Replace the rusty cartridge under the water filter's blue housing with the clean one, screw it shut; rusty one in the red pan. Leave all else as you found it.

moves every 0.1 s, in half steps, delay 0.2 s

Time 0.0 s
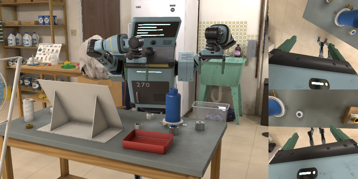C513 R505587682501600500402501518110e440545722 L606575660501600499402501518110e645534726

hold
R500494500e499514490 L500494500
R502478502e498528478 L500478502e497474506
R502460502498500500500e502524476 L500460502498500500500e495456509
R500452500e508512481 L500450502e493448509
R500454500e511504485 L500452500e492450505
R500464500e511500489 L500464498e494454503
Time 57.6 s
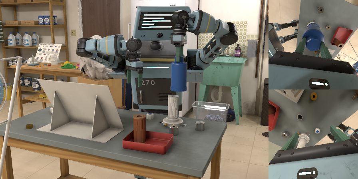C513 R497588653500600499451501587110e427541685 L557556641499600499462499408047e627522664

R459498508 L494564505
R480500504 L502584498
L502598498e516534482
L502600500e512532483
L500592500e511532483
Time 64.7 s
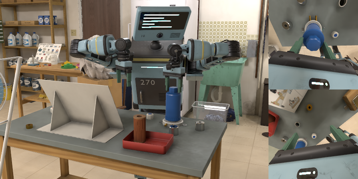C513 R487588654500600500451500587110e420542691 L554596642499600499411499545066e630543653

L500500500500394502467e499478510
L500500500502428500500
L500498500500472500500
hold
L500500500500508500500
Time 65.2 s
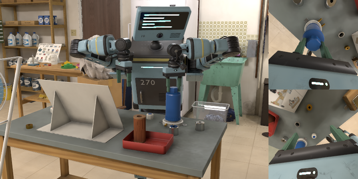C513 R487588654500600500451500587110e420542691 L554596642499600499404499474047e630538655

L500500500500546500500
L500500500500588500500e503516494
L500500500500608500500
L500500500500612500500
L500500500500612500500e501520492
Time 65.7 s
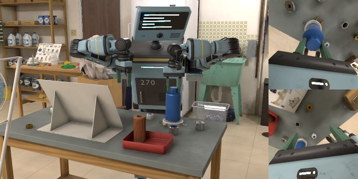C513 R487587654500600500451500587110e420542691 L554596642499600500404499527047e630541653

L500500500500612500500
L500500500498610500500
L500500500498610500500e499518494
L500500500498610500500
L500500500498612500500e499518494
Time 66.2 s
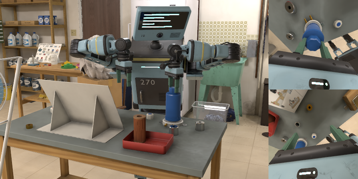C513 R487588654500600500451500587110e420542691 L554596642499600500475500597047e630547651

L500500500498612500500
L500500500498612500500e500514496
L500500500498612500500
L500500500498612500500
L500500500498610500500e500514496
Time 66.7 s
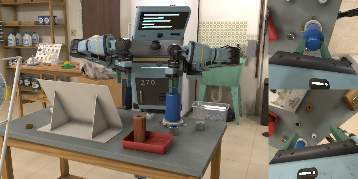C513 R487588654500600500451500587110e420542691 L554596642499600500572500570047e630552650

L500500500498610500500
L500500500498612502500
L500500500498612502500e500512498
L500500502498610502500
L500500502498612502500
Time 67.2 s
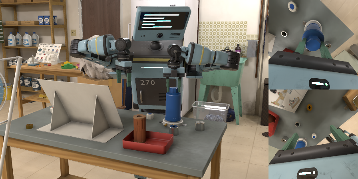C513 R487588654500600500451500587110e420542691 L554596642500600500596501473047e629557648

L500500500498612502500e502516498
L500500500498606502519
L500500500498570502500
L500500500500528502500
L500500500500502500500
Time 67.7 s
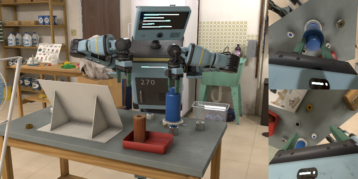C513 R487588654500600500451500587110e420542691 L554596642499600499537500407066e628560647

L498500500500488500500
L498500502500452500500
L500500500500412502500e504488504
L502500500500392502500
L502500500500388500500e506482503
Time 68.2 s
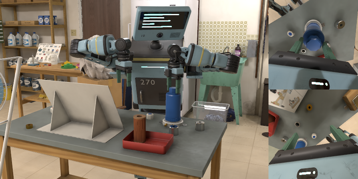C513 R487588654500600500451500587110e420542691 L554596642499600499565500424066e628559648

L500500500500388500500
L498500500502390500500e505480506
L500500500502390500500
L500500500500388500500
L500500500500388500500e503480506
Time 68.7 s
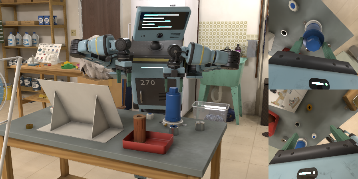C513 R487588654500600500451500587110e420542691 L554597642499600500598501518066e629555649

L500500500500390502500
L500500500500390502500
L500500500502390500500e498484504
L500500500502388500500
L500500500500388500500e499480506
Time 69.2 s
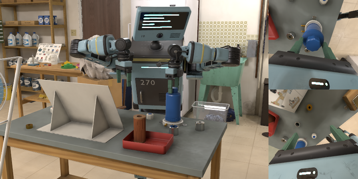C513 R487587654500600500451500587110e420542691 L554597642499600500535501594066e630550650

L500500500500388500500
L500498500500390500500e501476508
L500500500500390502500
L500500500500388502500
L500500500502388500500e499478508
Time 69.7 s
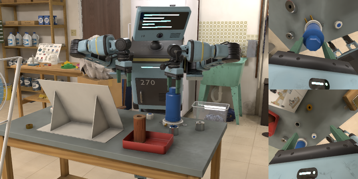C513 R487587654500600500451500587110e420542691 L554596642499600499436500577066e630545652

L500500500502388500500
L500500500500390500500
L500500500500394502467e501478510
L500500500500432500500
L500498500500476500500
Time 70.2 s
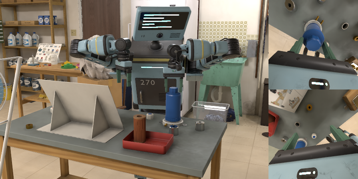C513 R487587654500600500451500587110e420542691 L554597642499600500401499485060e630539654

hold
hold
L500500500500548500500
L500500500500594500500
L500500500500610500500e503522492
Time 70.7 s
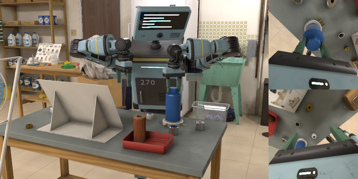C513 R487588654500600500451500587110e420542691 L554597642499600499401499487047e630540654

L500500500500610500500
L500500500500612500500e503518494
L500500500498612500500
L500500500498612500500
L500500500498612500500e499518494
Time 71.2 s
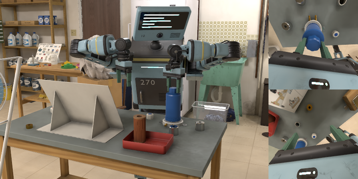C513 R487587654500600500451500587110e420542691 L554597642499600500439499579047e630545652

L500500500498610500500
L500500500498610500500
L500500500498612500500e495516494
L500500500498612500500
L500500500498612500500e500514496
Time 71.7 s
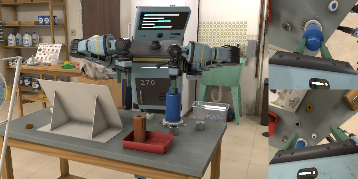C513 R487588654500600500451500587110e420542691 L554597642499600500538500592047e630551650

L500500500498612500500
L500500500498610500500
L500500500498610502500e498516496
L500500502498612502500
L500500502498612502500e500512496
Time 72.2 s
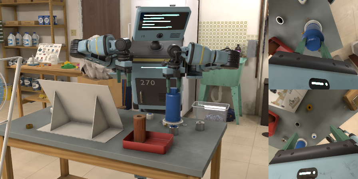C513 R487588654500600500451500587110e420542691 L554597642499600500599501514047e629556649

L500500502498612502500
L500500502498612502500
L500500502498610502500e500514498
L500500502498604502519
L500500502498566502500
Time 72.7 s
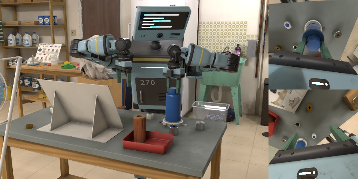C513 R487588654500600500451500587110e420542691 L554597642500600500562500421047e628560647

L500500500500524502500
L500500500500500502500
L500500500500484500500
L500500500500448500500e500490502
L498500500500410500500
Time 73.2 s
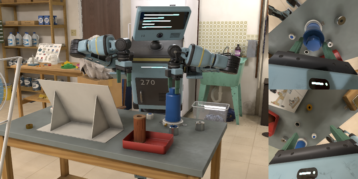C513 R487588654500600500451500587110e420542691 L554597642499600500545500411066e628561647

L500500500500392502500e507480505
L500500500500390502500
L500500500500388500500
L500500500502388500500e500484504
L500500500502388500500
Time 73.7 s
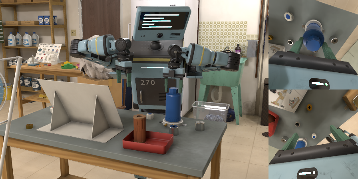C513 R487588654500600500451500587110e420542691 L554597642499600499598501479066e629557648

L500500500500390500500
L500502500500390500500e505482506
L500500500500390500500
L500498500500390500500
L500498500500388502500e501482506
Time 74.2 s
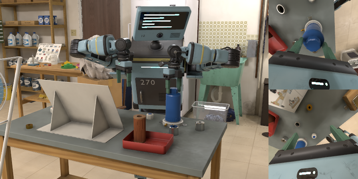C513 R487588654500600500451500587110e420542691 L554597642499600499567501574066e630552650

L500500500500388502500
L502500500500390500500e499480506
L500500500502390500500
L500500500502388502500e501478508
L500500500500388502500
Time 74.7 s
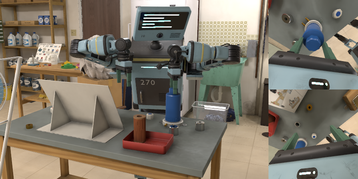C513 R487587654500600500451500587110e420542691 L554597642499600499470500595066e630548651

L500498500500390500500
L500500500500390500500e499482506
L500500500500388500500
L500500500500388502500e499476510
L500500500500396502467
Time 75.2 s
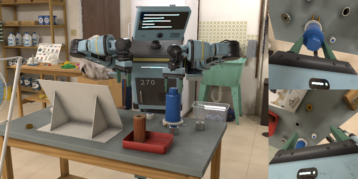C513 R487588654500600500451500587110e420542691 L554597642499600499401499511066e630542653

L500500500500436500500
L500500500
hold
hold
L500500500500546500500
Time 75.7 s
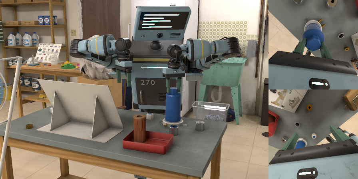C513 R487588654500600500451500587110e420542691 L554597642499600499404499473047e630539654

L500500500500590500500e501516494
L500500500500604500500
L500500500500604500500
L500500500500604498500e499514494
L500500500500606498500
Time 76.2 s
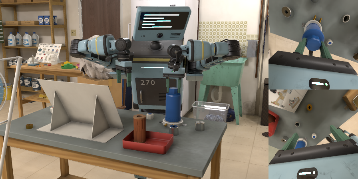C513 R487588654500600500451500587110e420542691 L554597642498600499410499543047e630544653

L500500500500606498500
L500500500498606498500e495518492
L498500500498606498500
L498500500498606498500e495512494
L498500500498606498500
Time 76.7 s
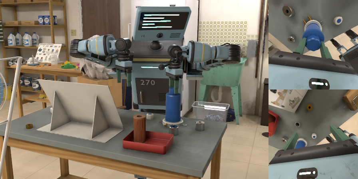C513 R487587654500600500451500587110e420542691 L554597642498600500497500600047e630549651

L498500500498606500500
L498500500496604500500e498512496
L498500502496604500500
L498500502496606500500
L498500502496606500500e500514496
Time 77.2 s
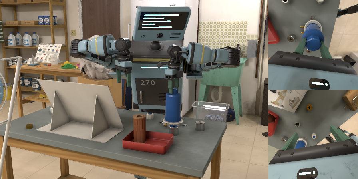C513 R487588654500600500451500587110e420542691 L554597642499600501575500566047e630553649

L498500502498606502500
L498500502498606502500e500512498
L498500502498606502500
L498500502498604502500
L500500502498590502500e504508500
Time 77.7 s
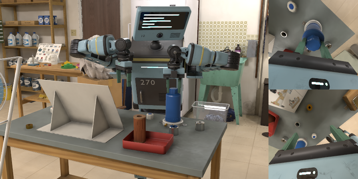C513 R487588654500600500451500587110e420542691 L554598642500600500596500473047e629557648

L500500502498572502500
L500500502498550502500
L500500502498536502500
L500500502498530502500
L500500502500528502500
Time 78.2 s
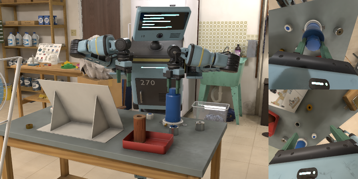C513 R487588654500600500451500587110e420542691 L554598642499600500562500421047e628560647

L500500502500528502500
L500500502500526502500
L500500502500520502500
L500500502500514502500
L500500500500500500500
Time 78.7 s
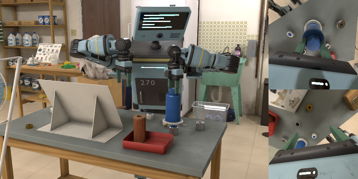C513 R487588654500600500451500587110e420542691 L554598642499600500547500412047e628561647

hold
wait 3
L500500500500498498540
L500496500500498498540
L500480500502496498540
L500462500502494498540
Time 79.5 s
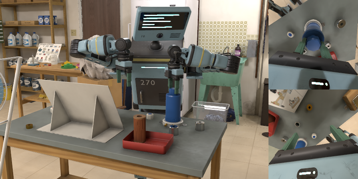C513 R487588654500600500451500587110e420542691 L554598642499600499547500412060e628561647

Re500500500 L502448498500492498529e497450508
L506442495500490498500e503442514
L521442484500490500500e511458515
L536452473500490500500e524476516
L551462459500490500500e534472523
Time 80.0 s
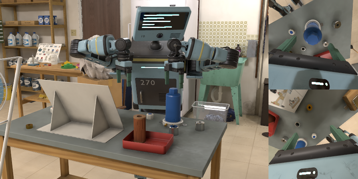C513 R487588655500600500451500587110e420542691 L555585641501600500553500415110e628551649

L556470453500490500500e536480523
L549478459500492500500e530492517
L537488470500494500500
L520492482
L507496493
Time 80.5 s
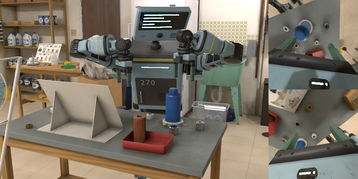C513 R487588654500600500451500587110e420543691 L568577630500600500560500420110e636547654

hold
hold
hold
hold
hold
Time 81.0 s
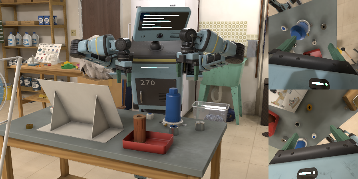C513 R487587654500600500451500587110e420543691 L569576630500600500560500420110e637547655

hold
hold
hold
hold
hold
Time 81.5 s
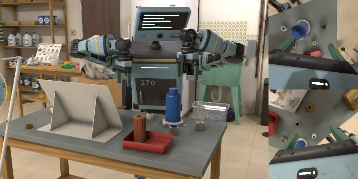C513 R487588654500600500451500587110e420543691 L569576630500600500560500420110e637547655

done
